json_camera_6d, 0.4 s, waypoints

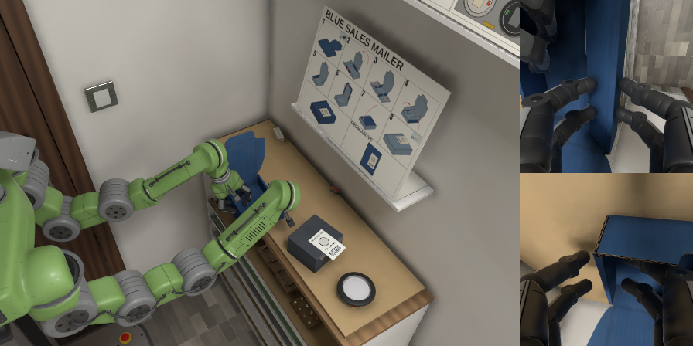R 49 87 1493, -5 11 99, -89 45 -10, 34, tips 19 -25 147, 18 25 146, -18 25 147, -18 -25 146. L -73 93 1485, 26 56 79, -84 53 -11, 22, tips 19 20 145, 18 -18 145, -18 -18 145, -18 18 145. Base. Camera 2050, 0 -69 -73
{"right": {"position": [0.049, 0.087, 1.493], "rotation": [0.459, 0.886, -0.073, -0.887, 0.452, -0.095], "gripper": 0.034, "thumb": [0.019, -0.025, 0.147], "index": [0.018, 0.025, 0.146], "middle": [-0.018, 0.025, 0.147], "ring": [-0.018, -0.025, 0.146]}, "left": {"position": [-0.073, 0.093, 1.485], "rotation": [0.477, 0.636, -0.607, -0.841, 0.531, -0.105], "gripper": 0.022, "thumb": [0.019, 0.020, 0.145], "index": [0.018, -0.018, 0.145], "middle": [-0.018, -0.018, 0.145], "ring": [-0.018, 0.018, 0.145]}, "base": [0.000, 0.000, 0.000]}

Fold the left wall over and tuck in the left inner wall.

{"right": {"position": [0.049, 0.096, 1.501], "rotation": [0.457, 0.886, -0.080, -0.888, 0.449, -0.101], "gripper": 0.054, "thumb": [0.019, -0.025, 0.147], "index": [0.018, 0.046, 0.150], "middle": [-0.018, 0.025, 0.147], "ring": [-0.018, -0.026, 0.146]}, "left": {"position": [-0.076, 0.103, 1.493], "rotation": [0.477, 0.640, -0.602, -0.869, 0.448, -0.212], "gripper": 0.019, "thumb": [0.019, 0.019, 0.145], "index": [0.018, -0.016, 0.144], "middle": [-0.018, -0.015, 0.145], "ring": [-0.018, 0.015, 0.144]}, "base": [0.000, 0.000, 0.000]}
